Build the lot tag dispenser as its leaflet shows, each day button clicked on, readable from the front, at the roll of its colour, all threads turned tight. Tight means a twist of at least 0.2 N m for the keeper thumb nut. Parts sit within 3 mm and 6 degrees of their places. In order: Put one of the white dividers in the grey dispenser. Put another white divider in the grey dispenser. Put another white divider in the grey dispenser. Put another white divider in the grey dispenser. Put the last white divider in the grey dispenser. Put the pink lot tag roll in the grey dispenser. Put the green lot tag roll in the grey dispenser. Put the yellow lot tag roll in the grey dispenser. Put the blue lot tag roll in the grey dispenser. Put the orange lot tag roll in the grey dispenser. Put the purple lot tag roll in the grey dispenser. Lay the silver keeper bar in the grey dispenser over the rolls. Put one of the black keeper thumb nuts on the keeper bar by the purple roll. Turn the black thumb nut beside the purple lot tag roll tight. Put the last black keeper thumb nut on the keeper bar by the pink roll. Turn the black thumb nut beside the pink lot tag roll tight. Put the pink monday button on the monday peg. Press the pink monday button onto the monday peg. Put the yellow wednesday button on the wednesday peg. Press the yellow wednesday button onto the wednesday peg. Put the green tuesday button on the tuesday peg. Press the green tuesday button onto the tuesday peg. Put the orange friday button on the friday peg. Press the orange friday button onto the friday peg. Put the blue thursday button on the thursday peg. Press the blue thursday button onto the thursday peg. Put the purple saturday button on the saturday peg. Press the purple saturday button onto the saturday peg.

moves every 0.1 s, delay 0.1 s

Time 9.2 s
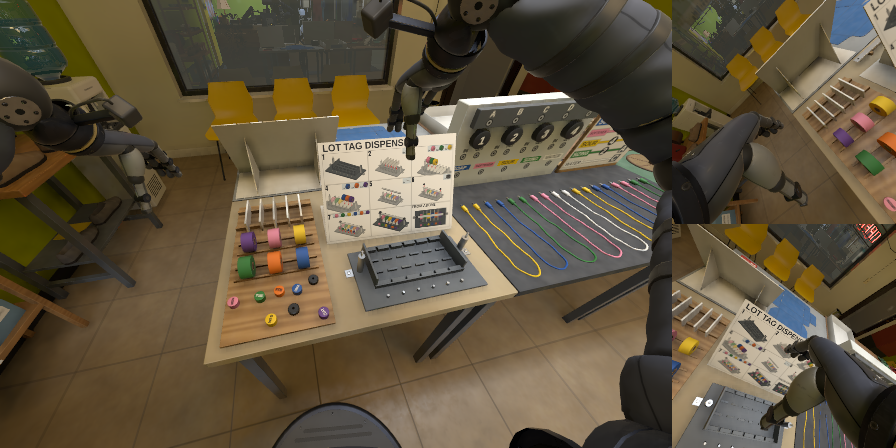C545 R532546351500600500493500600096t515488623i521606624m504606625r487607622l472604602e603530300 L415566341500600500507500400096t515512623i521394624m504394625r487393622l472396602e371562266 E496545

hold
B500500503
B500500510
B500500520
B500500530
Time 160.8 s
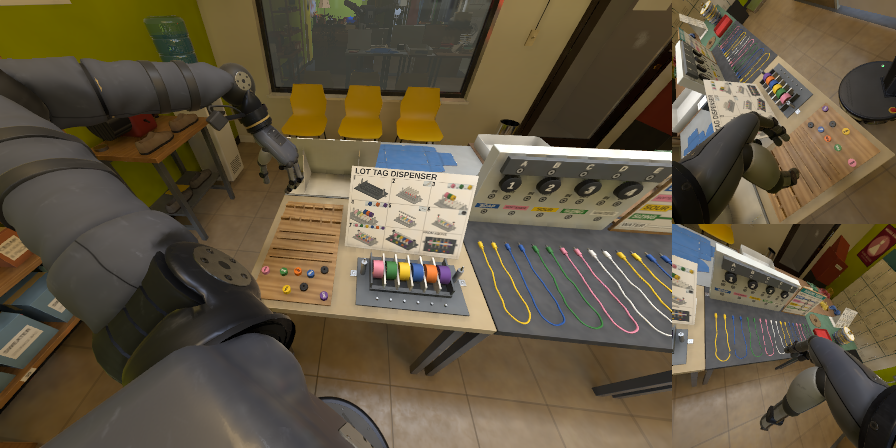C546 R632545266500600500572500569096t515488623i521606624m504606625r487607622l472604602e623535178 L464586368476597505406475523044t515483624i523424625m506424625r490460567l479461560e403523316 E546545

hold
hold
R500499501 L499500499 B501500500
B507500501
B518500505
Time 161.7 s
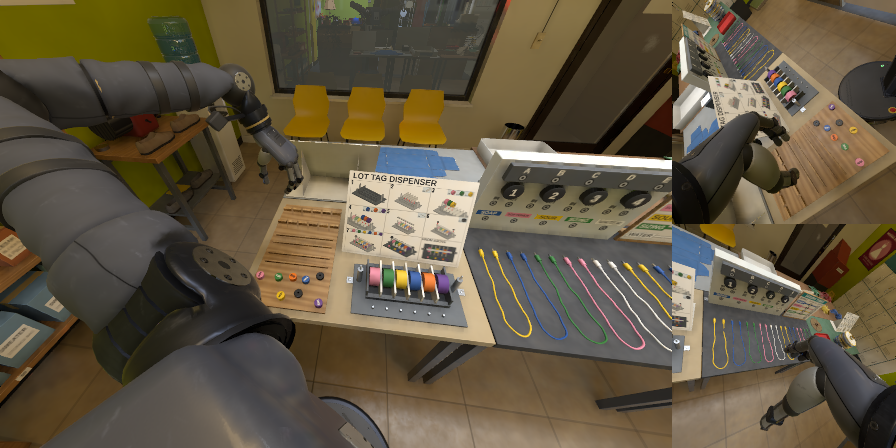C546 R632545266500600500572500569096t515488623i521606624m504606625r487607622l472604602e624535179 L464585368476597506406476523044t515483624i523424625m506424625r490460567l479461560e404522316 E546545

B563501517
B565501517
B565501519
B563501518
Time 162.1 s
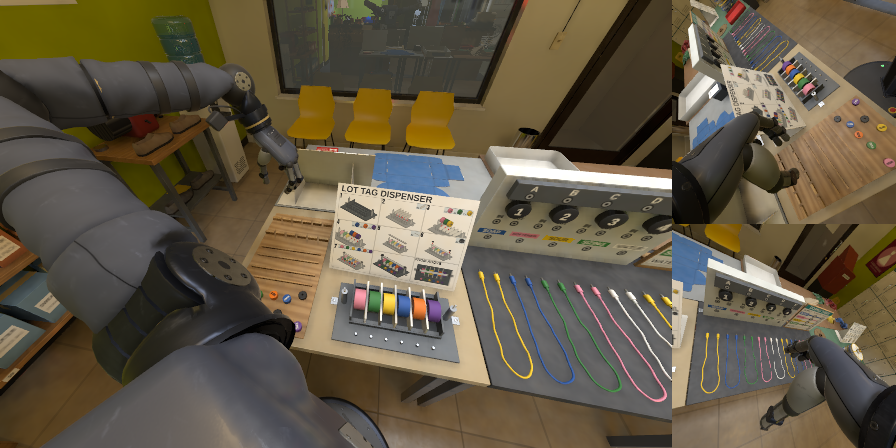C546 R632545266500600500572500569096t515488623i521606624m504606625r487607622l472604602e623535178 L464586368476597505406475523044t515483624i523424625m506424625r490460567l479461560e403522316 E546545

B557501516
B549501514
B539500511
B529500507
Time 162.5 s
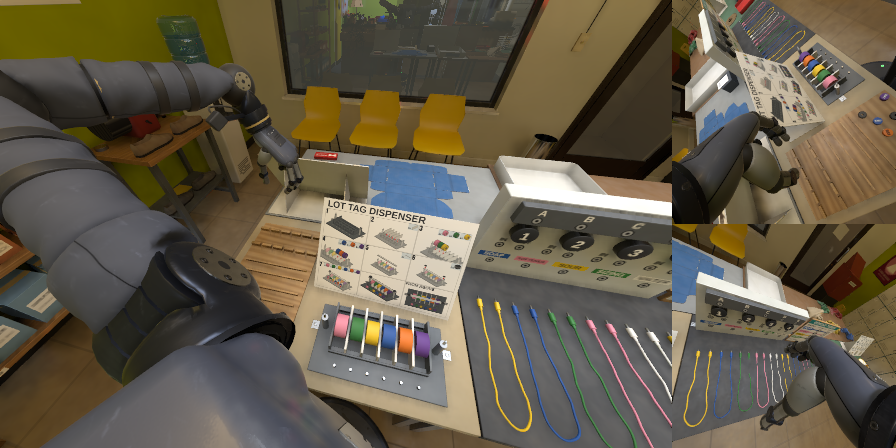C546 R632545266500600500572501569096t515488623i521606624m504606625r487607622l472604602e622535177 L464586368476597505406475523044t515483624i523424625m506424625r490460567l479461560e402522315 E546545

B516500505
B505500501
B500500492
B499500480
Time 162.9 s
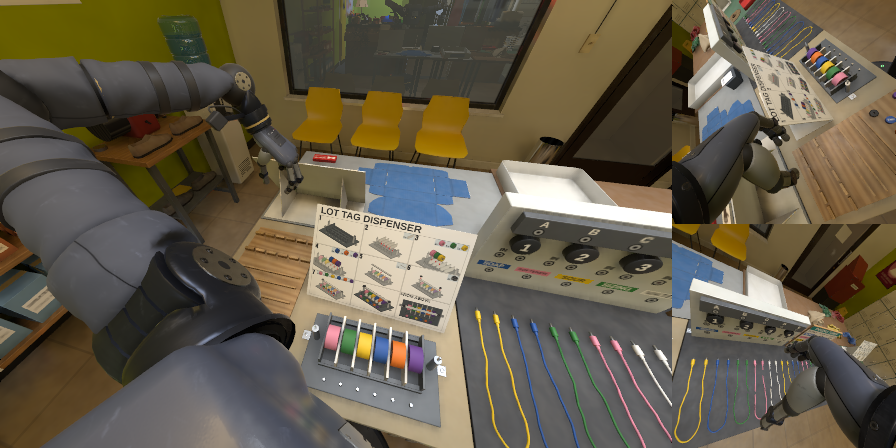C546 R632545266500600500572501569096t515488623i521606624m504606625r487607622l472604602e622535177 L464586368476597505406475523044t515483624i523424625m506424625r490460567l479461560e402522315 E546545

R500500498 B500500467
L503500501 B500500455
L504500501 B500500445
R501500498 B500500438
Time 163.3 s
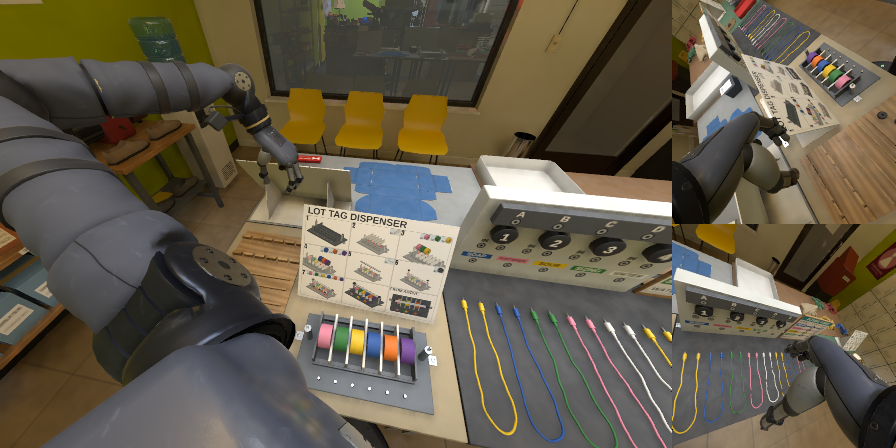C546 R632545266500600500572500569096t515488623i521606624m504606625r487607622l472604602e623535178 L464586368476597505406476523044t515483624i523424625m506424625r490460567l479461560e403522315 E546545

B500500431
R499499498 B500500426
B500500422
R501500500 L501500500 B500500421
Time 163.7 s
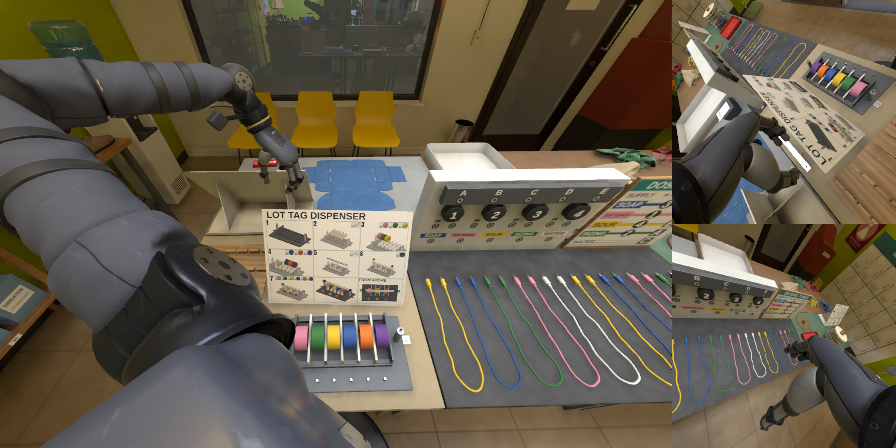C546 R632545265500600500572500569096t515488623i521606624m504606625r487607622l472604602e623535178 L464586368476597505406475523044t515483624i523424625m506424625r490460567l479461560e403523316 E546545

B500500421
B500500424
B500500428
B500500434
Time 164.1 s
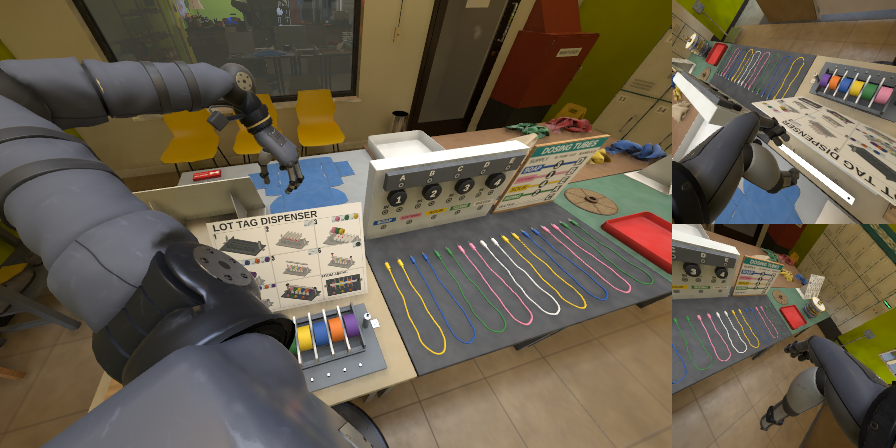C546 R632545265500600500572500569096t515488623i521606624m504606625r487607622l472604602e623535177 L464586368476597505406475523044t515483624i523424625m506424625r490460567l479461560e403523316 E546545

B500500442
B500500452
R499500501 B500500462
R499500501 L498500500 B500500473
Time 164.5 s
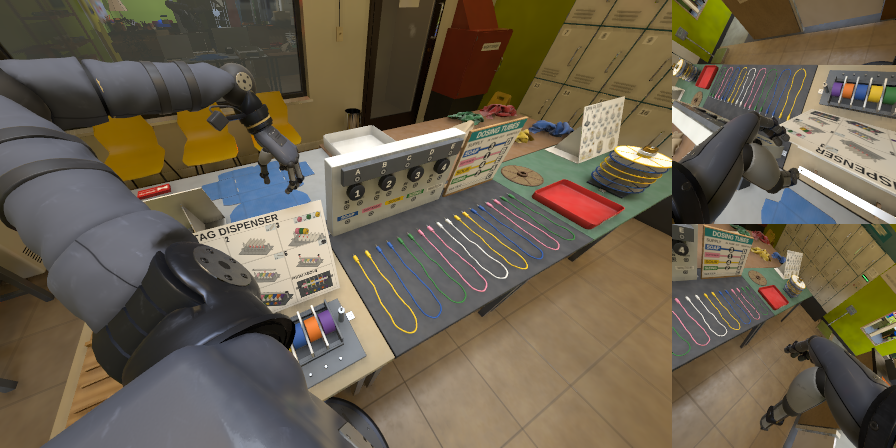C546 R632545265500600500572500569096t515488623i521606624m504606625r487607622l472604602e623535178 L464586368476597505406475523044t515483624i523424625m506424625r490460567l479461560e403523316 E546545

R499500501 B500500485
R499500502 L498500500
hold
hold
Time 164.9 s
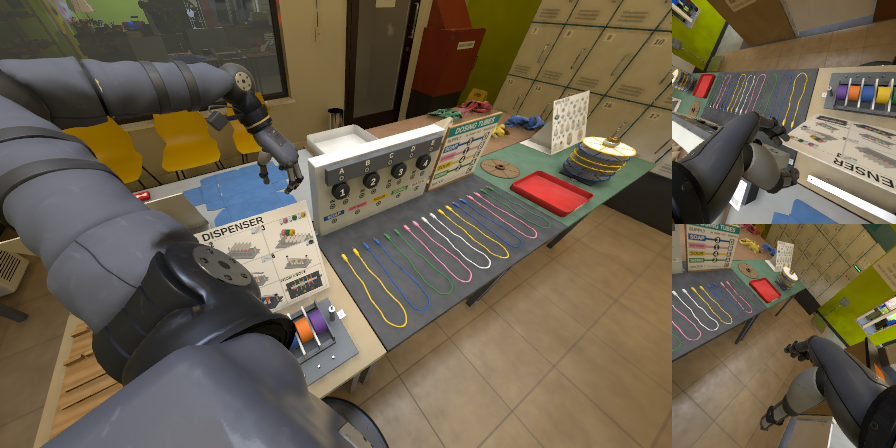C546 R632545266500600500572500569096t515488623i521606624m504606625r487607622l472604602e623535178 L464586368476597505406475523044t515483624i523424625m506424625r490460567l479461560e403522316 E546545

hold
hold
L488500500500504501500
L474501502501508503500
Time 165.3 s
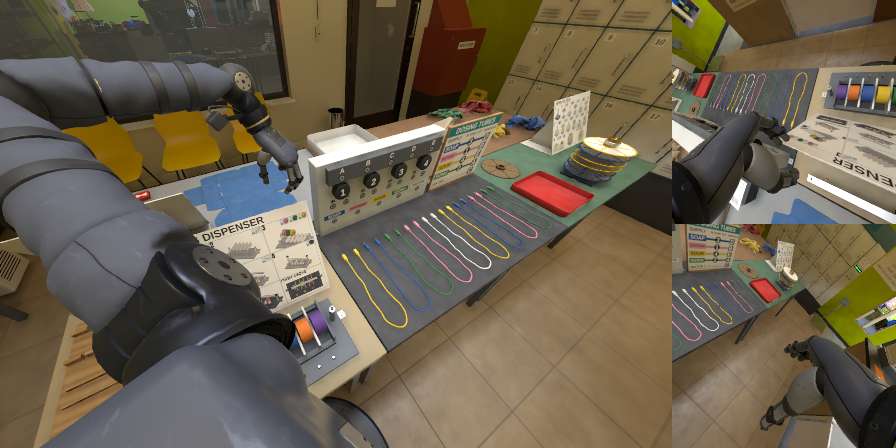C546 R632545266500600500572500569096t515488623i521606624m504606625r487607622l472604602e623535178 L464586368476597505406475523044t515483624i523424625m506424625r490460567l479461560e403522316 E546545

L462501504502511504500
L455501504502514504500
L451501504502515505500
L451501504502515505500e495496488
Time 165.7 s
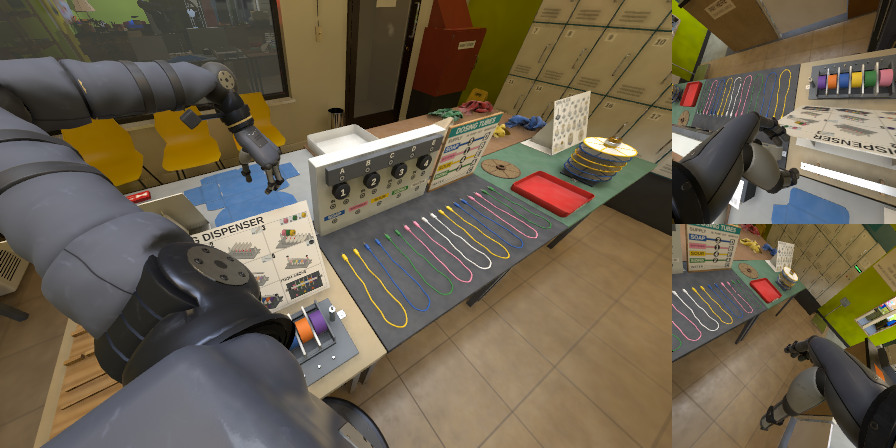C546 R632545266500600500572500569096t515488623i521606624m504606625r487607622l472604602e623535178 L449586370473596512412470536044t515483624i523424625m506424625r490460567l479461560e400522311 E546545

L451503504502515505500e496496489
L451507504502516505500e495499490
L454516504502517503500e495505494
L460526505500517501500e496510500
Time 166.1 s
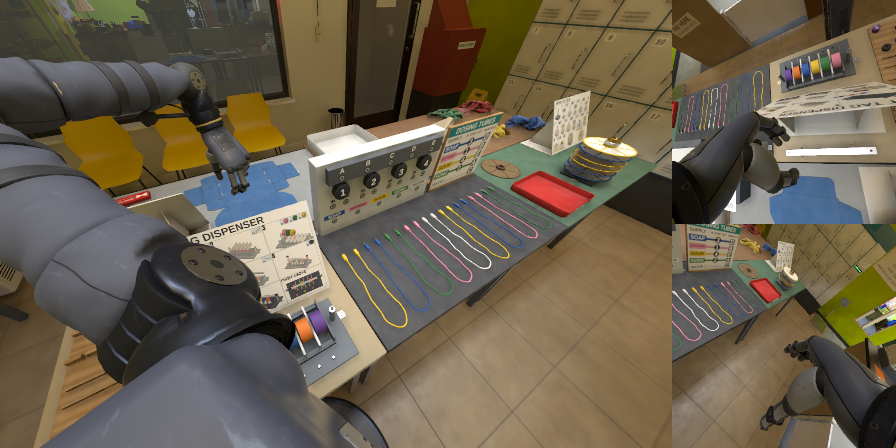C546 R632545266500600500572500569096t515488623i521606624m504606625r487607622l472604602e623535178 L428588372470593521424463554044t515483624i523424625m506424625r490460567l479461560e398522307 E546545

L471537505498515498500e498514508
L482544504496513497500
L492549503495510496500
L499550503495508496500
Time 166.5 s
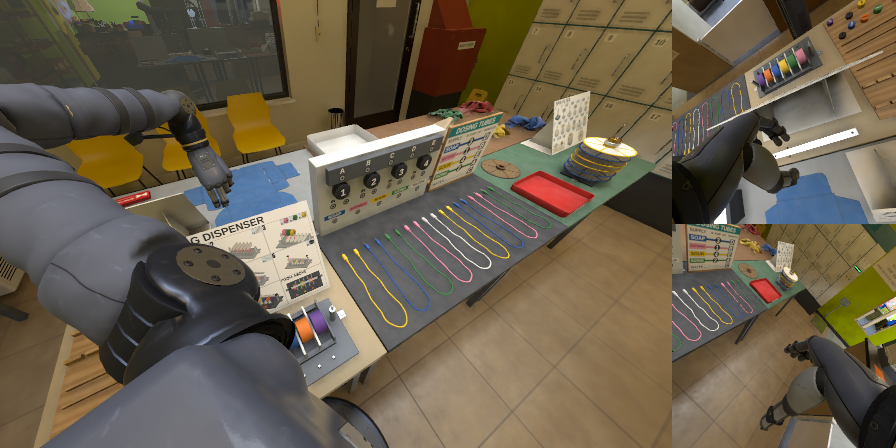C546 R632545266500600500572500569096t515488623i521606624m504606625r487607622l472604602e623535178 L415602374478594525437467571044t515483624i523424625m506424625r490460567l479461560e397527309 E546545

L504549503494507495500
L506549502493507495500
L508549502493506495500
L508549502493506496500
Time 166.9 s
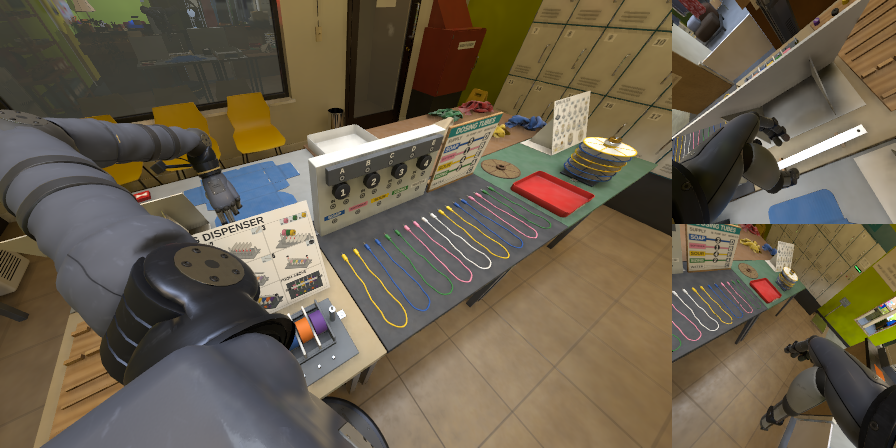C546 R632545266500600500572500569096t515488623i521606624m504606625r487607622l472604602e623535178 L416624375488598518444478580044t515483624i523424625m506424625r490460567l479461560e400538319 E546545

L507549502494505496500
L506549502495504497500
L504545501496503498500
L503541500498502499500
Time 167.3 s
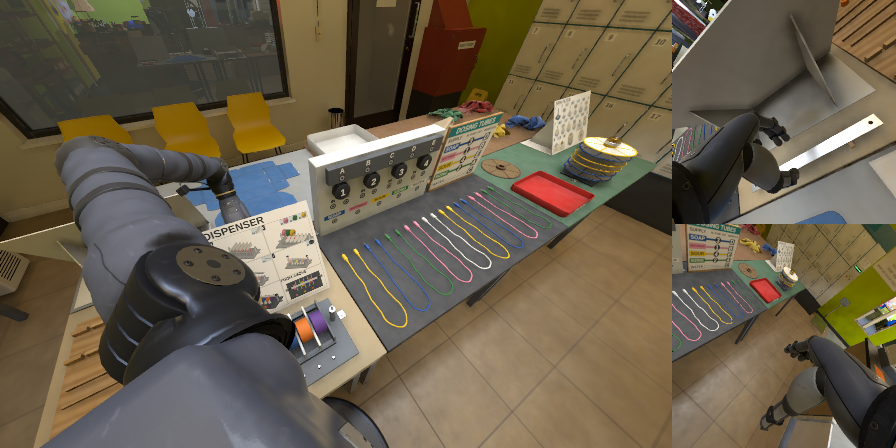C546 R632545266500600500572500569096t515488623i521606624m504606625r487607622l472604602e623535178 L420645375495599509449489585044t515483624i523424625m506424625r490460567l479461560e407551330 E546545

L501535500499501499500
L500529500
L500521500
L500515500
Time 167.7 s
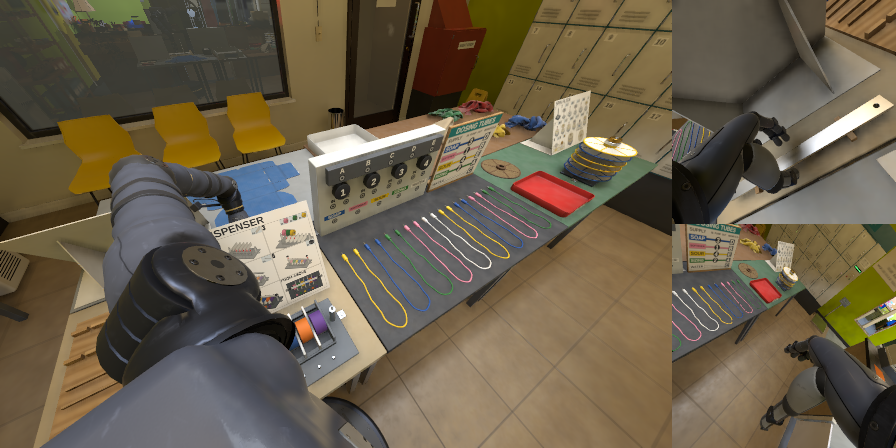C546 R632545266500600500572500569096t515488623i521606624m504606625r487607622l472604602e623535178 L420661375497600507451493587044t515483624i523424625m506424625r490460567l479461560e414562336 E546545

L500507500
hold
hold
hold
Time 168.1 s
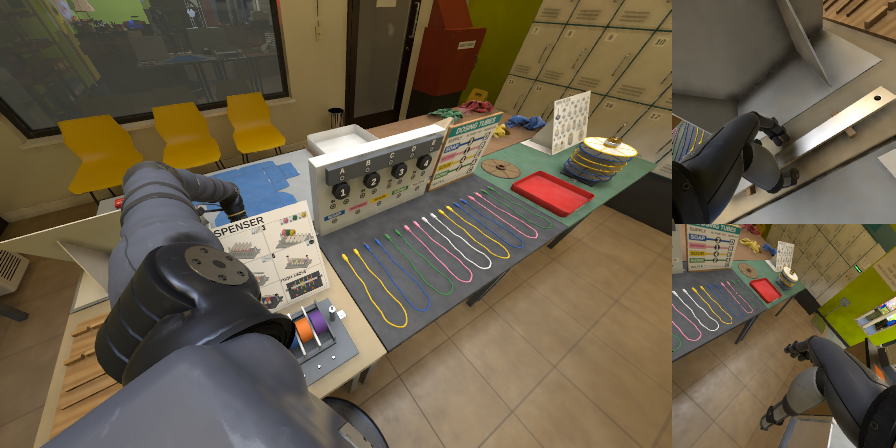C546 R632545266500600500572500569096t515488623i521606624m504606625r487607622l472604602e623535178 L420665375496600507451492587044t515483624i523424625m506424625r490460567l479461560e415565337 E546545

L500500500
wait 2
Lt500495500i500504500m500504500
hold
Li500504500m500504500
Lt500496500i500504500m500504500
Li500504500m500504500
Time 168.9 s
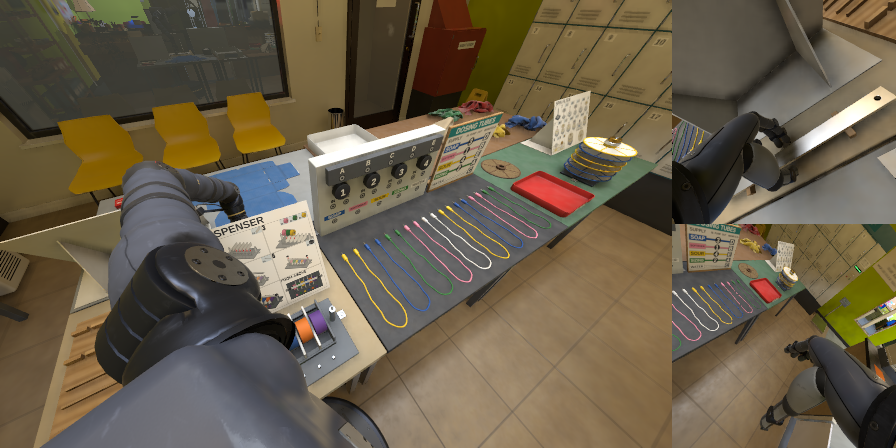C546 R632545266500600500572500569096t515488623i521606624m504606625r487607622l472604602e623535178 L420665375496600507451492587036t515478624i523428625m506427625r490460567l479461560e415565337 E546545

Lt500497500i500504500m501504500
Lt499497500i500504500m501504500
Lt499497500i500504500m500504500
Lt500497500i500504500m500504500
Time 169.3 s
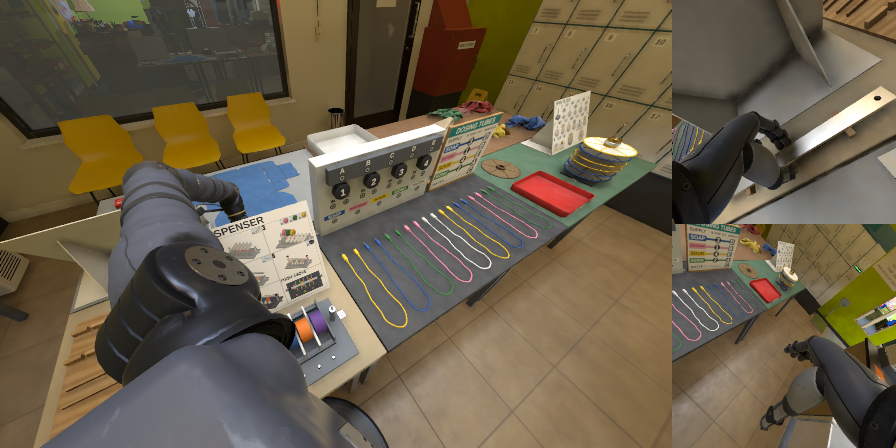C546 R632545266500600500572500569096t515488623i521606624m504606625r487607622l472604602e623535178 L420665375496600507451492587028t515475624i523433625m507432625r490460567l479461560e415565337 E546545

Lt500497500i500504500m500504500
Lt500496500i500504500m500504500
Lt501495499i500502499m500502499r500500499
Lt502480493i499509497m499508496r500500497l500500498
Lt504467486i498515494m499514493
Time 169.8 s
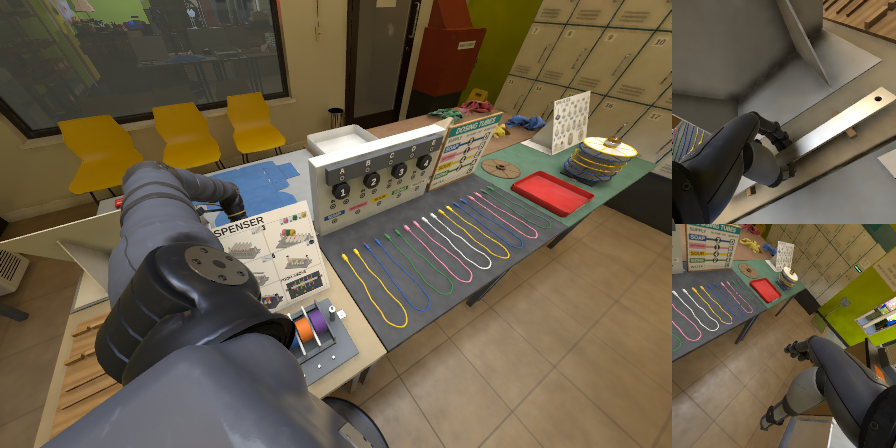C546 R632545266500600500572500569096t515488623i521606624m504606625r487607622l472604602e623535178 L420665375496600507451492587022t515473624i524436625m507436625r490460566l479461560e415565337 E546545

Lt504464483i497518493m499517492r500500497l501500497
Lt504465484i497519493m499518492r500500497l501499497
Lr500500497
Lr500500497l500500498
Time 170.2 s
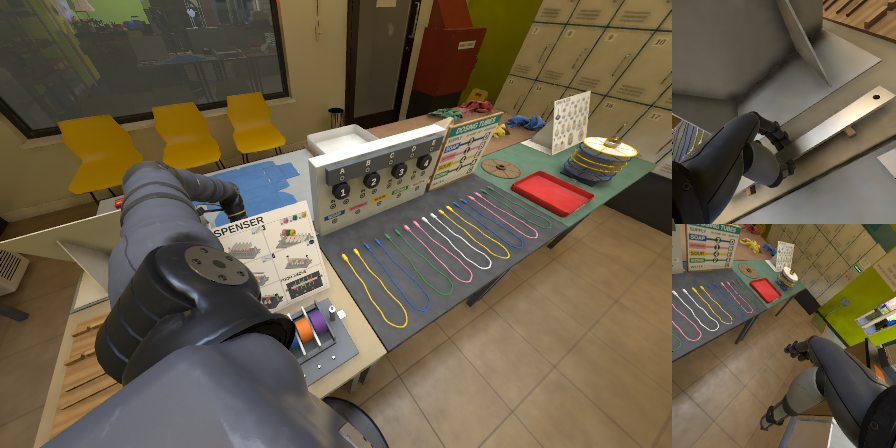C546 R632545266500600500572500569096t515488623i521606624m504606625r487607622l472604602e623535178 L420665375496600507451492587018t515469623i523436625m506436624r490460563l479460557e415565337 E546545

Lr500500497l500500498
Ll502503500
hold
hold
hold
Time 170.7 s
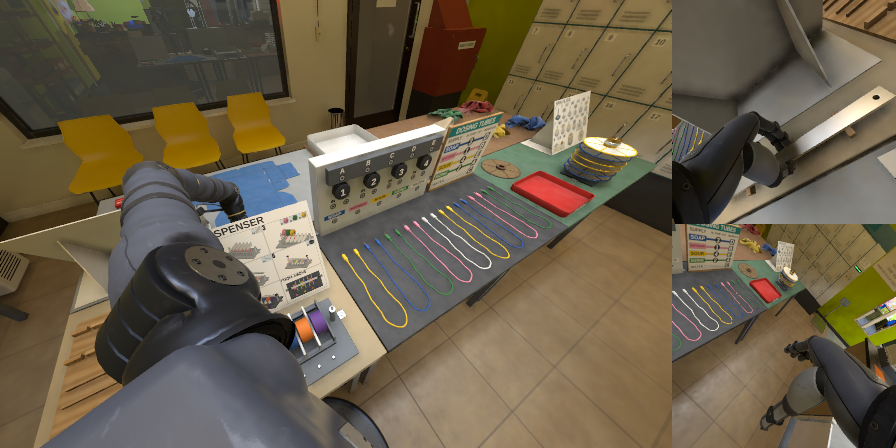C546 R632545266500600500572500569096t515488623i521606624m504606625r487607622l472604602e623535178 L420665375496600507451492587018t515469624i523437625m506437625r491460559l480463555e415565337 E546545

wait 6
L500488500
L500474500
L499462500501500500500
L499456498501500501500
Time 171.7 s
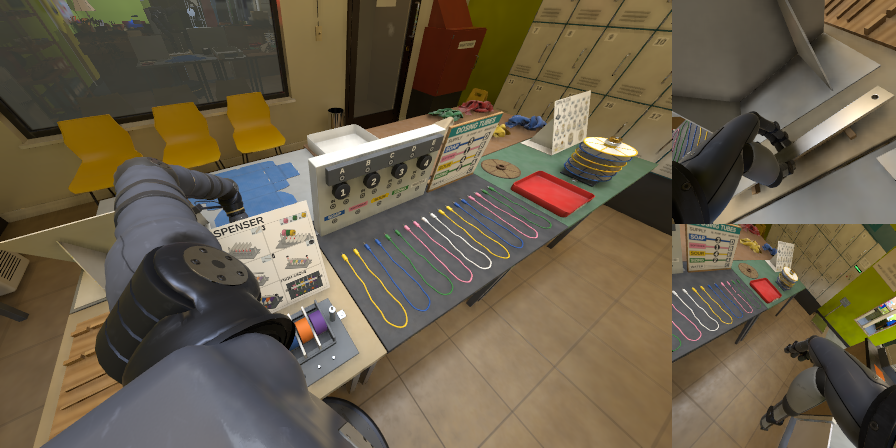C546 R632545266500600500572500569096t515488623i521606624m504606625r487607622l472604602e623535178 L420660375496600507451492587018t515469623i523437625m506437625r491460559l480463555e413561335 E546545

L498453498503498502500
L496454498504497502500
L494454498505496503500
L493454498506495504500
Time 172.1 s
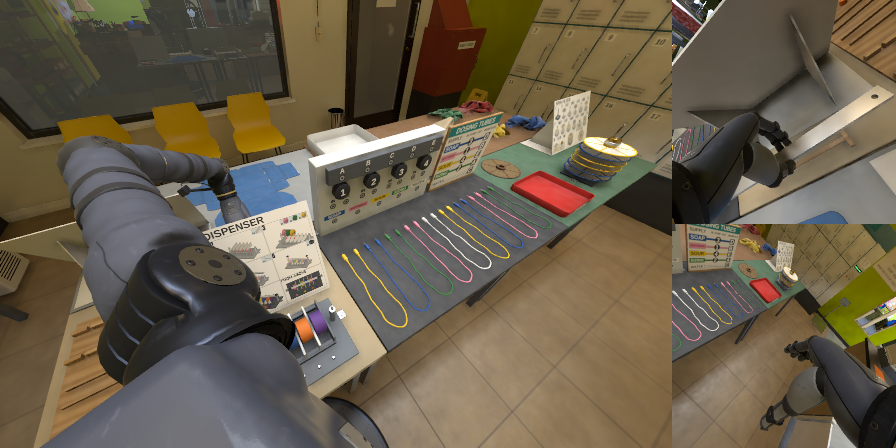C546 R632545266500600500572500569096t515488623i521606624m504606625r487607622l472604602e623535178 L419641375494599511449487585018t515469623i523437625m506437625r491460559l480463555e405548328 E546545

L493454498506494504500
L494455497506494504500
L495455498506494504500
L495455498506494505500
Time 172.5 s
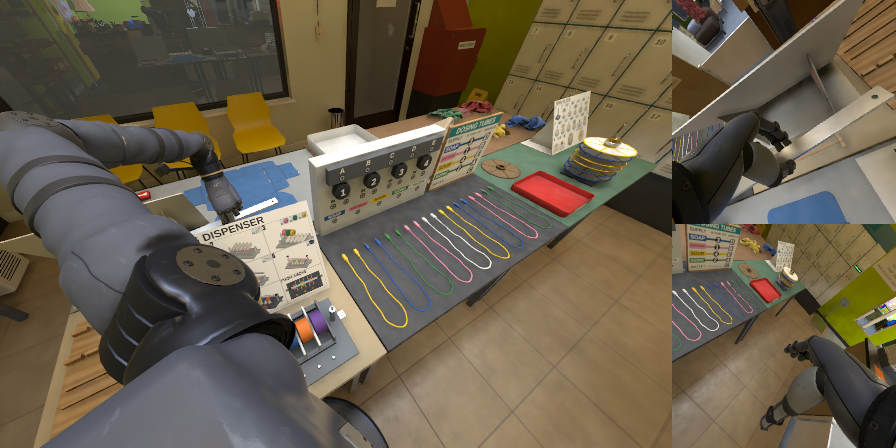C546 R632545266500600500572500569096t515488623i521606624m504606625r487607622l472604602e623535178 L416622375486597519444476579018t515469623i523437625m506437625r491460559l480463555e399536318 E546545

L499455498506493505500
L503455497505492504500
L511456496504490503500
L519460496503488503500
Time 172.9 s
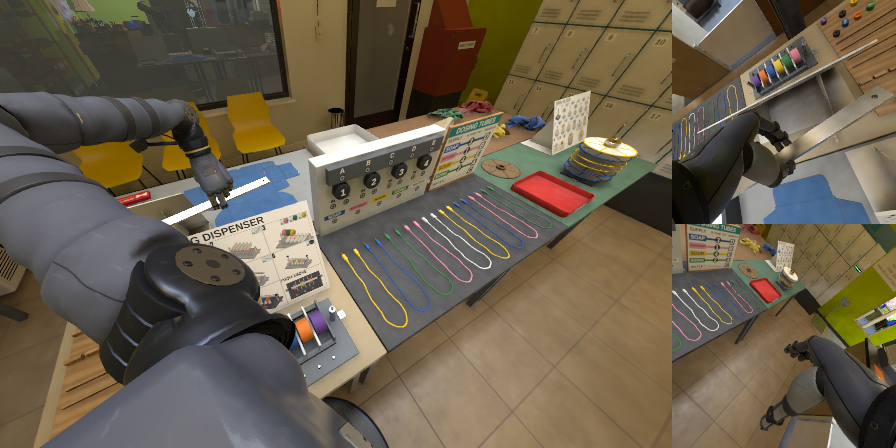C546 R632545266500600500572500569096t515488623i521606624m504606625r487607622l472604602e623535178 L415602374477594526438466570018t515469623i523436625m506437625r491460559l480463555e397527309 E546545

L529468496501486502500
L537476496499485500500
L543486497498485498500
L545493497498485496500
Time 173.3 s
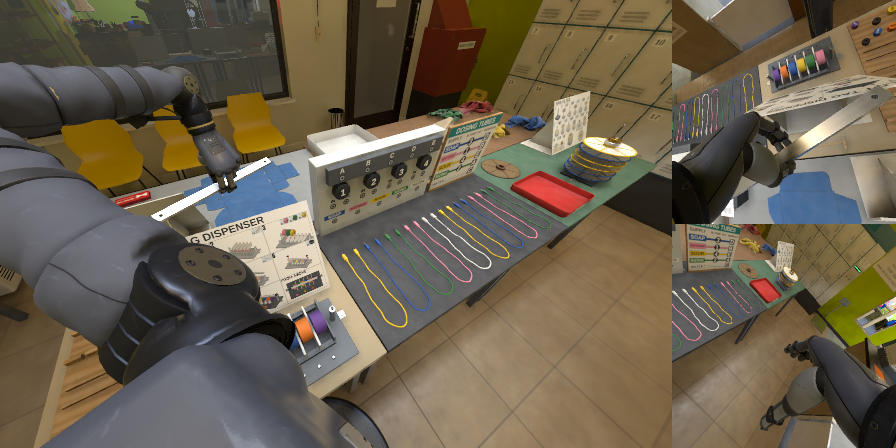C546 R632545266500600500572500569096t515488623i521606624m504606625r487607622l472604602e623535178 L426588372470593523426462556018t515469623i523436625m506437625r491460559l480463555e398522307 E546545

L545497496498486495500
L544498496498486495500
L543499496498487495500
L540499496498488496500
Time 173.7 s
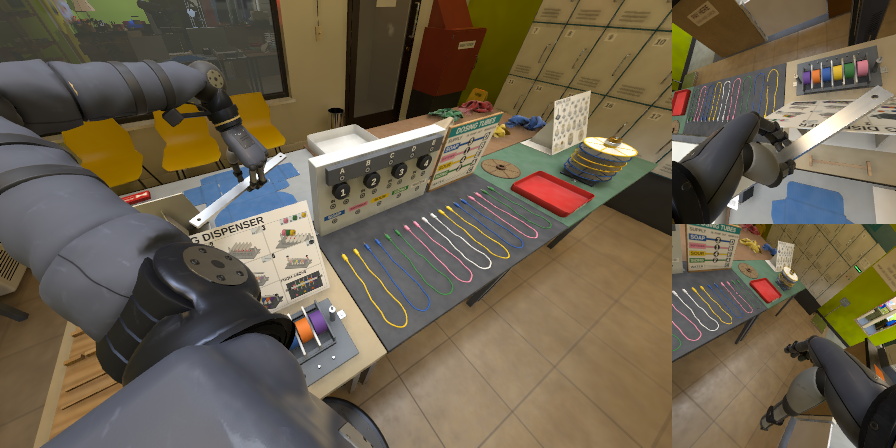C546 R632545266500600500572500569096t515488623i521606624m504606625r487607622l472604602e623535178 L445586370471595513414468540018t515469623i523436625m506437625r491460559l480463555e400523311 E546545

L533499497499490496500
L527498497499491497500e504500506
L520498498500493497500e504499505
L514499498500496498500e502500503
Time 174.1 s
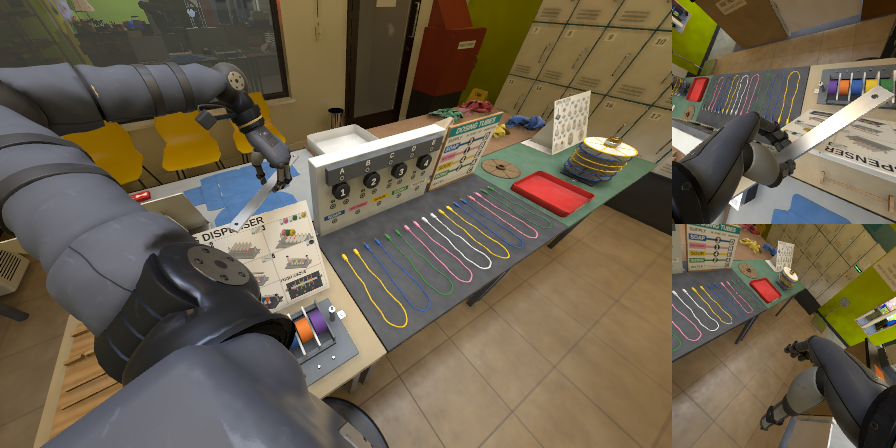C546 R632545266500600500572500569096t515488623i521606624m504606625r487607622l472604602e623535178 L460586369474596507407474527018t515469623i523436625m506437625r491460559l480463555e402524315 E546545

L507499499500498499500
hold
hold
hold
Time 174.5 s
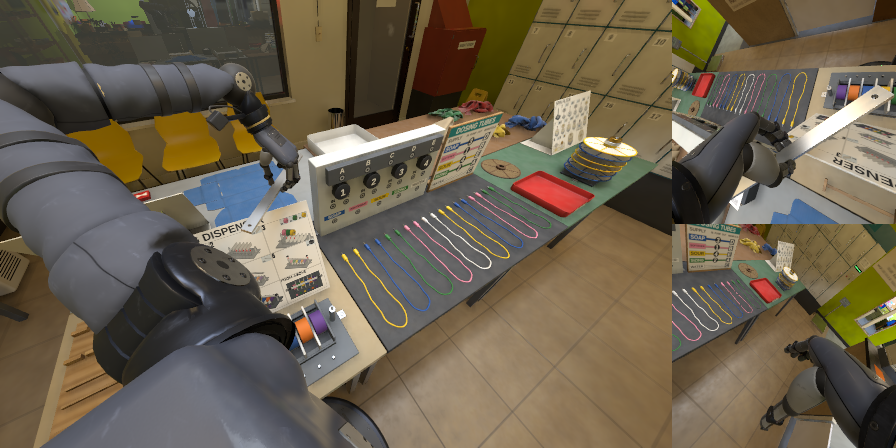C546 R632545266500600500572500569096t515488623i521606624m504606625r487607622l472604602e623535178 L464586368476597505406475523018t515469623i523436625m506437625r491460559l480463555e402524316 E546545

B500500502
B500500510
B500500523
R499500501 L499500500 B500500537
